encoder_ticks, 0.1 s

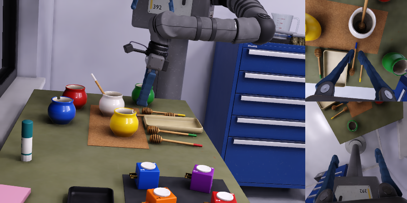R joints 102 19 -71 123 -112 127 -125, 306 -16 333, -1 0 -100, 16 -99 0, 124. L joints 72 26 -83 90 -133 95 -36, 560 51 57, 5 -16 -98, -94 -35 1, 13. Camera 1899 410 452, -93 -23 -27, -26 96 11
3213,2261,1238,3452,773,3494,624,124,2872,2344,1105,3069,537,3128,1643,13

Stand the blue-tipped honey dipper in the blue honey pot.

3213,2261,1238,3452,773,3494,624,124,2867,2342,1103,3065,535,3123,1643,13
